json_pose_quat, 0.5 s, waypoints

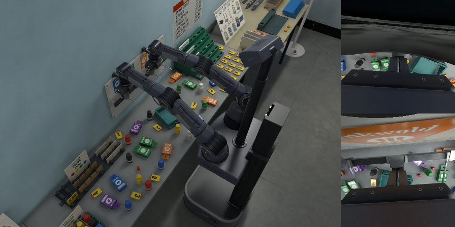R 666 -65 273, 17 0 -99, 1 -100 0, 4. L 665 196 273, 6 0 -100, 0 -100 0, 4. Base. Camera -203 1014 1533, 35 -53 -77, -83 -56 0
{"right": {"position": [0.666, -0.065, 0.273], "rotation": [0.001, -0.996, -0.004, -0.085], "gripper": 0.004}, "left": {"position": [0.665, 0.196, 0.273], "rotation": [0.001, -0.999, 0.001, -0.032], "gripper": 0.004}, "base": [0.000, 0.000, 0.000]}

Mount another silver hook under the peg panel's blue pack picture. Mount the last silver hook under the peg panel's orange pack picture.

{"right": {"position": [0.667, -0.065, 0.253], "rotation": [0.000, -0.997, -0.003, -0.082], "gripper": 0.000}, "left": {"position": [0.665, 0.195, 0.253], "gripper": 0.000}}
